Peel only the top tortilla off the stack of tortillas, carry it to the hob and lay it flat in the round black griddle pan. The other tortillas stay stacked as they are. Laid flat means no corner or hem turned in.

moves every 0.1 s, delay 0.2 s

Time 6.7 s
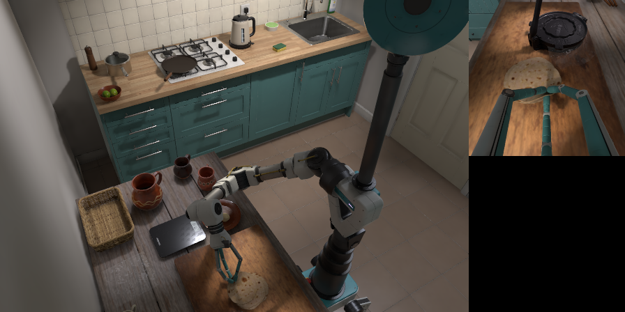C544 R497825417530577443405532494004t500493699i506503700m490505700e506806533

R508471494t500507499m507496499
R510464492t500505498i493496497m506496498
R511457491500501500500t500510496i487492494m513492495
R511452491500503500500t500511495i485492493m514492494
R508446495500507500500i486492494
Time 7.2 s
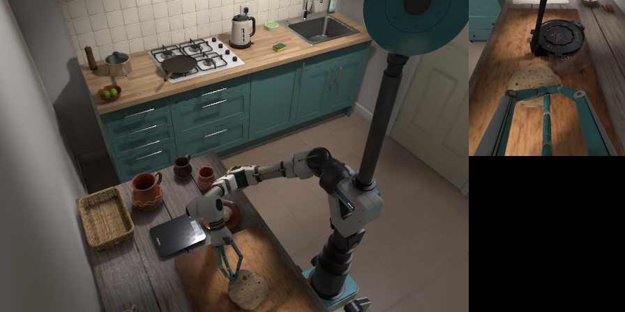C544 R499816416529577443405532494002t500495701i505503702m491505702e504803531

R504443499500512500500
R500441504500517500500
R496443507500520500500
R491451510500522500500e495475507
R487460511500523500500
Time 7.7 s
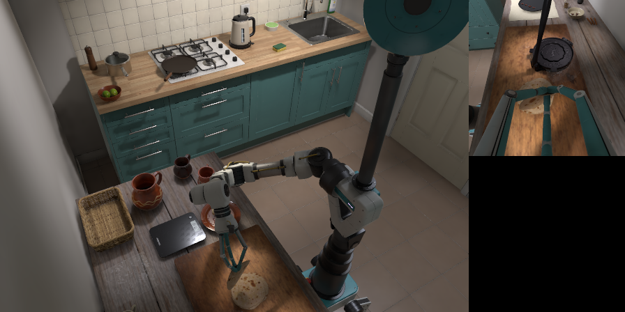C544 R501794414522577440405532506001t500495700i505502701m491505701e500791527

R484470512500524500500
R482475513500524500500
R480480513500524500500
R479483513500524500500
R478486513500524500500
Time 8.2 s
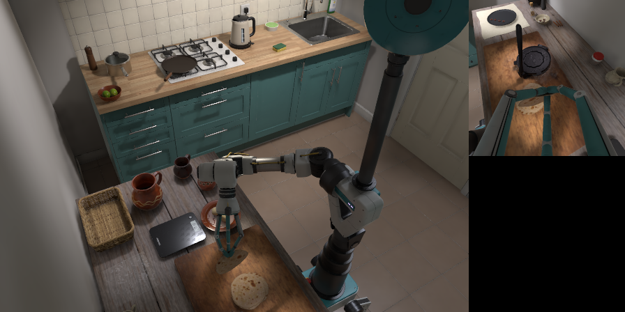C544 R493778418501577436413532537001t500495700i505502701m492506701e498781531

R477488514500524501500
R477489514500524501500
R477490514500524501500
R476491513500524500500
R476491513500524500500
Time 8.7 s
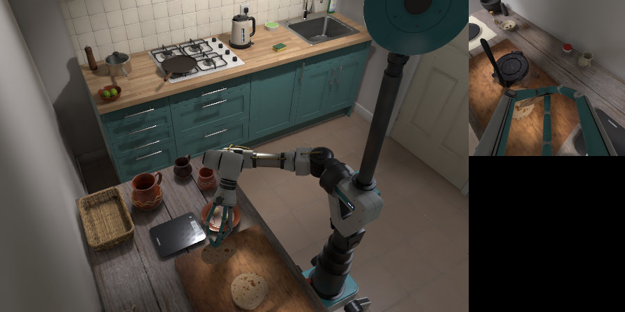C544 R483773424481577439429532563001t500495700i505502701m492506701e498774535

R477491513500523500500
R478491512500522501500
R482492509501518501500
R487494506501513501500
R493496503500508500500
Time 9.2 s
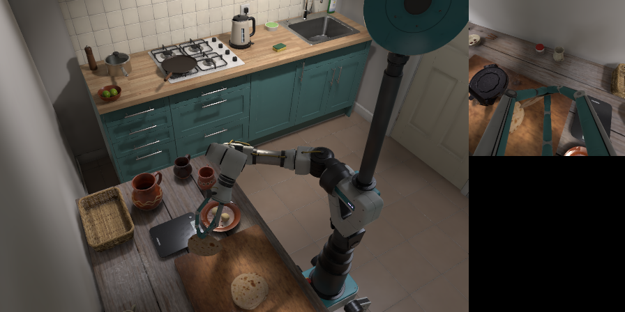C544 R469769431459577450458532585001t500495700i505502701m492506701e498768536

hold
hold
hold
hold
hold
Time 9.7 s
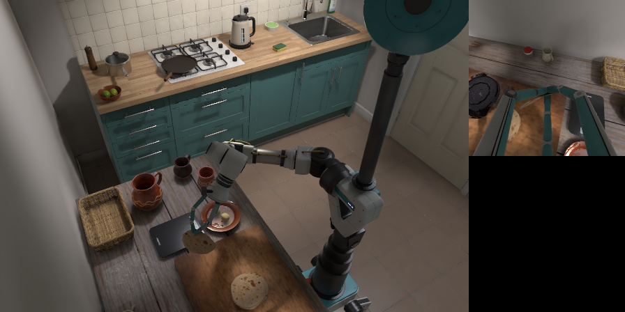C544 R465768433453577456469532589001t500495700i505502701m492506701e497766535

hold
hold
hold
hold
hold
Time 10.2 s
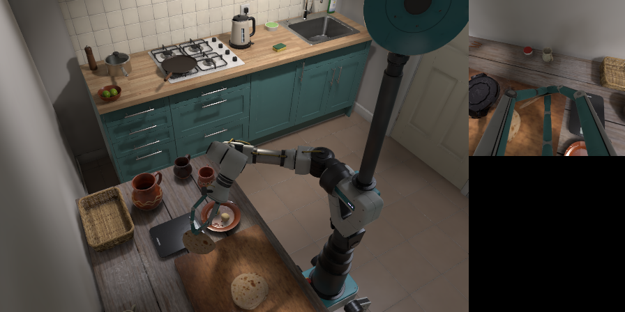C544 R465768433453577456469532589001t500495700i505502701m492506701e497766535

hold
hold
hold
hold
hold
